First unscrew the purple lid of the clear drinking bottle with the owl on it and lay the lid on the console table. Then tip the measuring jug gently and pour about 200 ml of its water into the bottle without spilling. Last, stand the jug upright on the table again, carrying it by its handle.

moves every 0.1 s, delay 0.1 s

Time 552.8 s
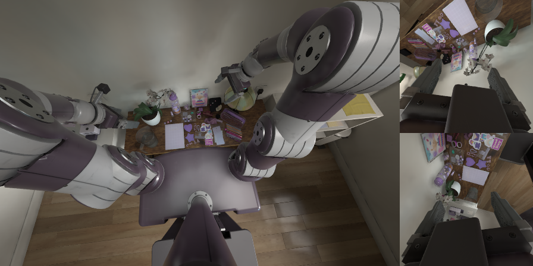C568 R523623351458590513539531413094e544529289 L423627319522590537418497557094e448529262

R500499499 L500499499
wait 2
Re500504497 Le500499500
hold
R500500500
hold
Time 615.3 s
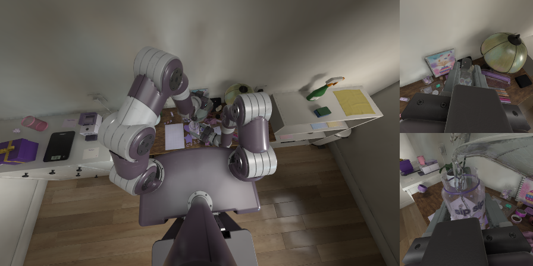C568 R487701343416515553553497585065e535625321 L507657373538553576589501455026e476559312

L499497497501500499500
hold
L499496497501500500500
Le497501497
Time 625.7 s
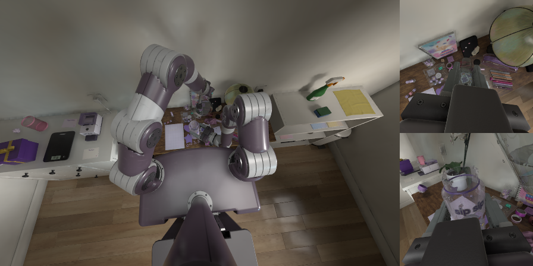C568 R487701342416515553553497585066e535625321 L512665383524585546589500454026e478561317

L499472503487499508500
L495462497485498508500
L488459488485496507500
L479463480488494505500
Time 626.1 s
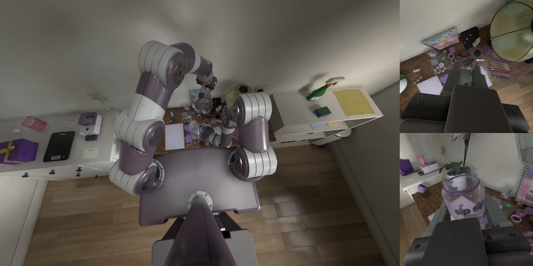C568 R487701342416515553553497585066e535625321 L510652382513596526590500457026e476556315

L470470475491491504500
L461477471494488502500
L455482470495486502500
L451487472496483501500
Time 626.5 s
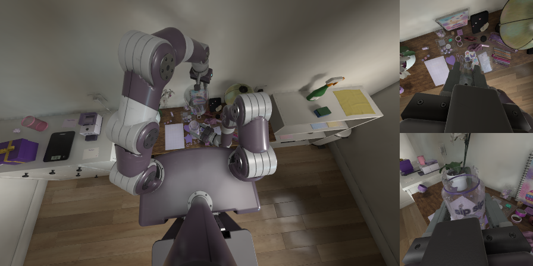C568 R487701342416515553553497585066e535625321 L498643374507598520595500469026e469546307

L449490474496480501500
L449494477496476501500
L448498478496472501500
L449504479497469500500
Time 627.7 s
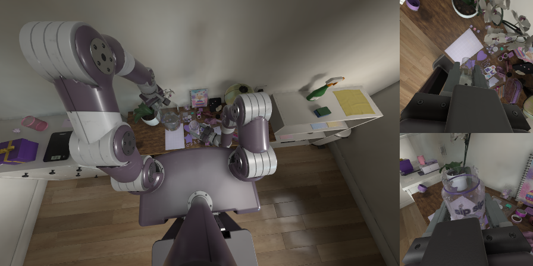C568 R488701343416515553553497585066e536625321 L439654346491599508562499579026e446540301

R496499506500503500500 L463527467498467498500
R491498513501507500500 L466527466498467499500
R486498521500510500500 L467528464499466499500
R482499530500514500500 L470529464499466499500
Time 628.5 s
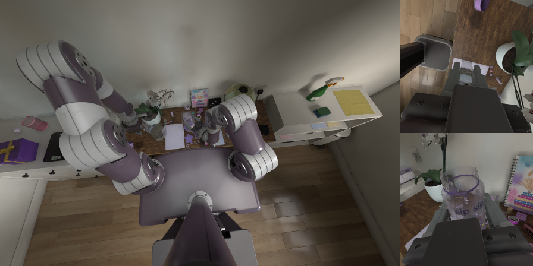C568 R476702362436515576576496565065e512625317 L412679321489599497470500596026e427556305

R477498539500519501500 L489532472501467498500
R477498540500519500500 L492534474501466499500
R477499538499517500500 L494534479501466499500
R477500535499513501500 L496534483501467498500
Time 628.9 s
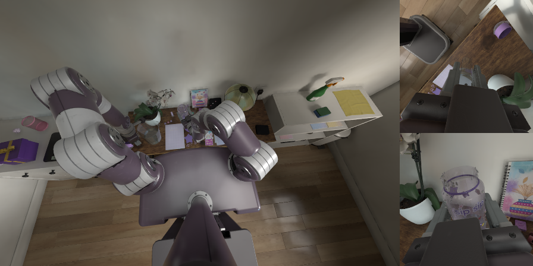C568 R466702379458515590590496543065e501627315 L407693311492599492429500571026e420570302

R477501532500510501500 L497535488502468498500
R478502529500506500500 L499535492502471499500
R478503525 L500534496502476499500
R481505523500501500500 L502530498502482499500
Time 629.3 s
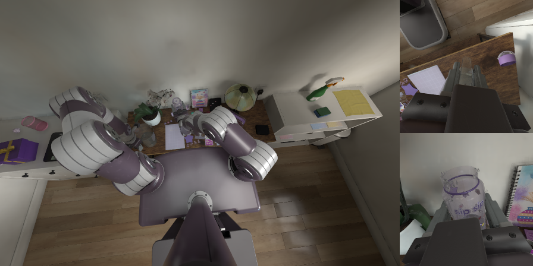C568 R456703392470515594595497531065e497634316 L404708307496599489406500533026e416584302

R484507519 L503524499502488499500
R489508514 L503518499502493499500
R493508508 L502511499
R497506504 L502505499502499500500
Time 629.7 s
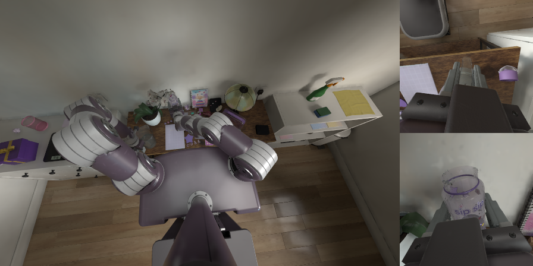C568 R449707399470515594595497530065e497644316 L404719307499599488402501518026e413593304

R500504501 Le506506491
hold
R502499499
L501497500
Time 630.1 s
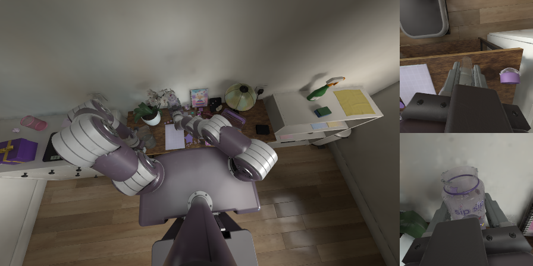C568 R449708400470515594595497531065e497644316 L404718307499599489402501518026e415592301

hold
hold
L501500500503500500500
L501502500504500500500
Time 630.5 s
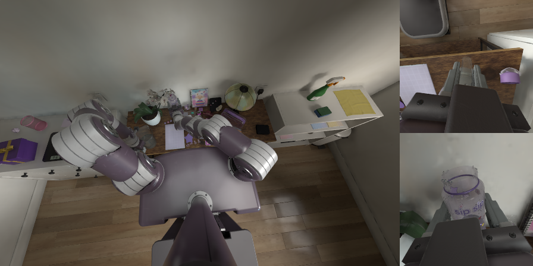C568 R449708400470515594595497531065e497645316 L404719307499599489402501518026e415593301

L502505500504500500500
L502507500504500499500
L502507499504500499500
L501506500
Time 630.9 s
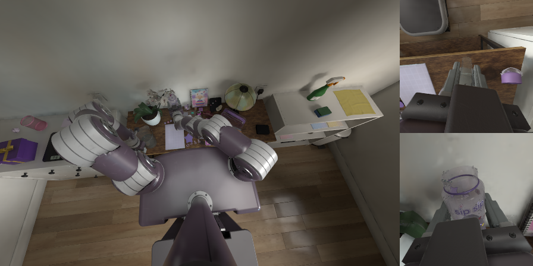C568 R449708400470515594595497531065e497645316 L404722307500600493402501518026e413596301

L502503499
L502501500502500500500
hold
L501499499
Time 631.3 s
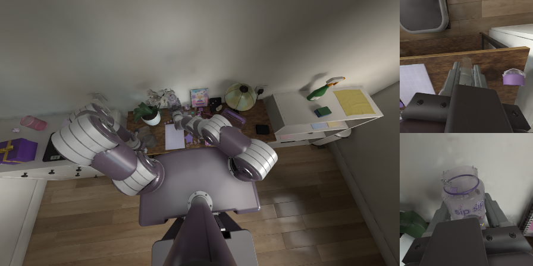C568 R449708400470515594595497531065e497645316 L405724308500600495402501517026e413597302

hold
hold
R501499499
R501501499
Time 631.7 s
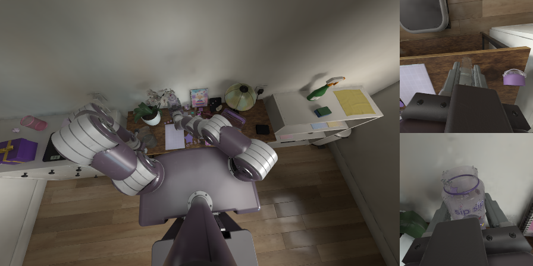C568 R449708400470515594595497531065e497645316 L405724307500600495402501518026e412597301

R501502499
R501502499
R501504499
R501499499 L501497500500500500500
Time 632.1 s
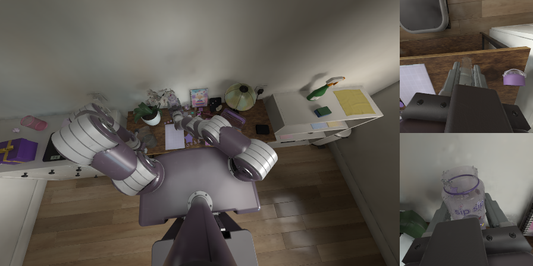C568 R448709401470515594595497531065e497646317 L404724308500600495402501517026e412597302

hold
hold
L501498499
hold
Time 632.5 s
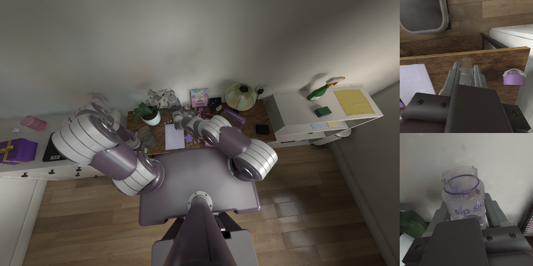C568 R448709401470515594595497531065e497646316 L405723307500600495402501518026e413597302

hold
L501499499
R502499499500500500523 L501502499501500500524
hold
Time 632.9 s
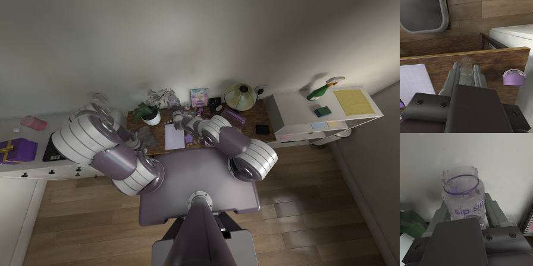C568 R448709401470515594595497531066e497646316 L405724307500600495402501518026e412597302

hold
hold
hold
hold
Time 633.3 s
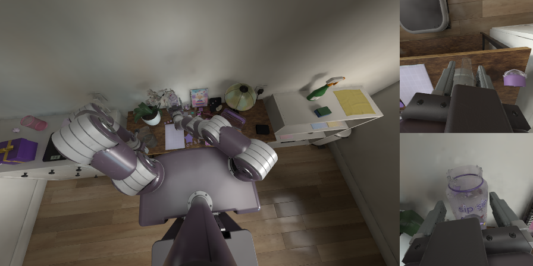C568 R449709401470515594595497531088e497646316 L405724307500600495402501518050e412597302

R501498498 L501498499
R503497493 L501493500
R505496486 L501485500
R508495476 L501473500
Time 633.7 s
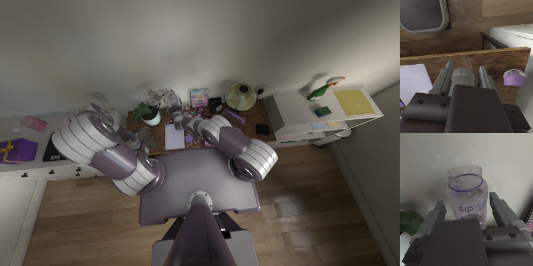C568 R449708399470515594595497531088e497643316 L405723307500600495402501518050e412595302

R511493466 L502462500500500500508
R513489460 L501455499
R515485457500500500503 L500451497500500500527
R515479457 L499452493
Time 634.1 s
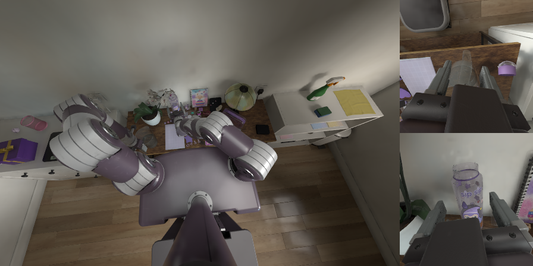C568 R453705385470515594595497531088e494632311 L404707308500600496402501518072e414578300

R515473457501500500505 L498454491500500500512
R514470458 L497463490
R513471461 L498474492499500499500
R510477471 L500487496
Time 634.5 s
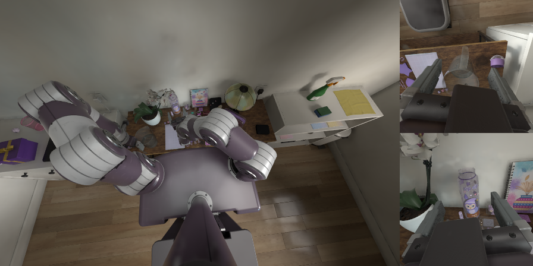C568 R460693366469515594595496532093e491618303 L402689305500600496402500518094e416564294

R506485482
R503492492
R502496497
L501499499
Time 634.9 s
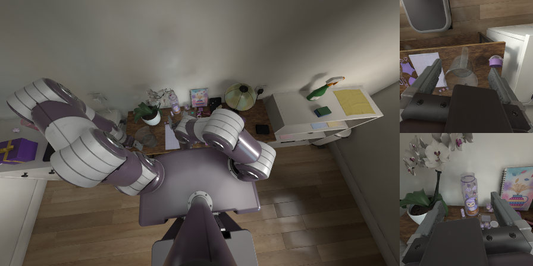C568 R461690361470515594595496531093e490613300 L403688305500600495402501518094e417563294

hold
hold
hold
L502499499
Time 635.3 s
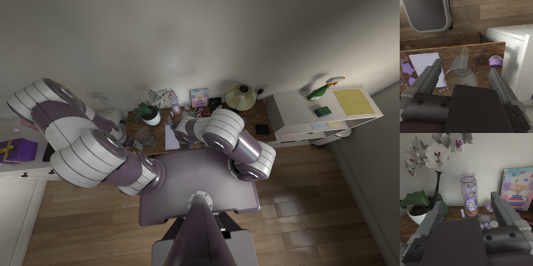C568 R461689361470515594595496531093e490613300 L402688305500600495402501518094e416563294

R502500500
L502499500
hold
hold
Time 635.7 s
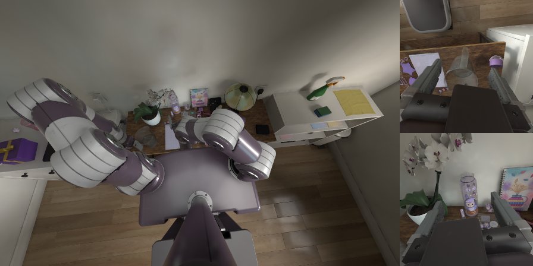C568 R462690361470515594595496531093e491614300 L403688305500600495402501518094e417563294

hold
hold
hold
hold
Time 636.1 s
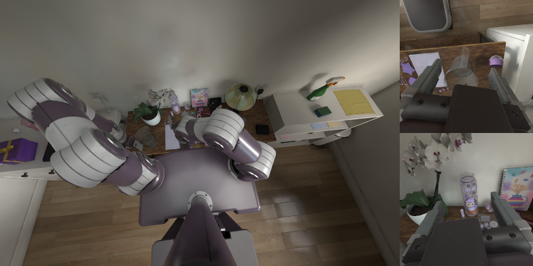C568 R462690361470515594595496531093e491614300 L403688305500600495402501518094e417563294

hold
hold
hold
hold
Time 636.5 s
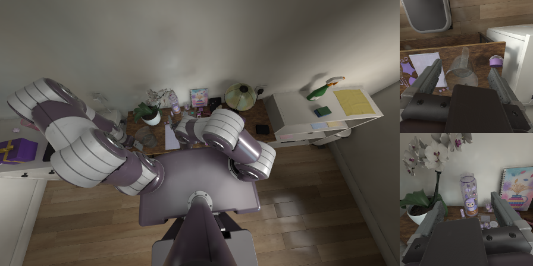C568 R462690361470515594595496531093e491614300 L403688305500600495402501518094e417563294

hold
hold
hold
hold
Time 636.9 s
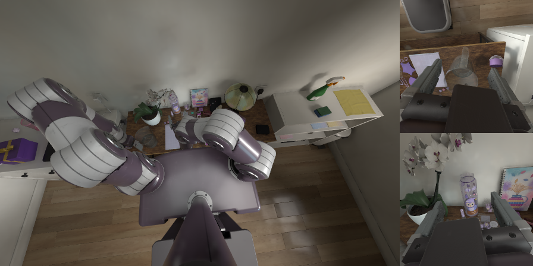C568 R462690361470515594595496531093e491614300 L403688305500600495402501518094e417563294

hold
hold
hold
hold
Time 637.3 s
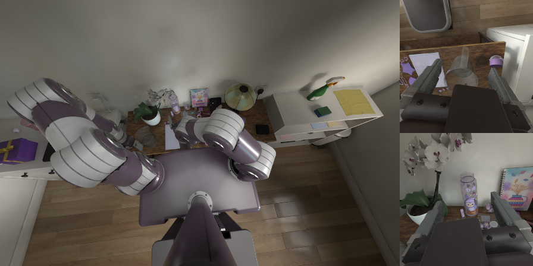C568 R462690361470515594595496531093e491614300 L403688305500600495402501518094e417563294

done
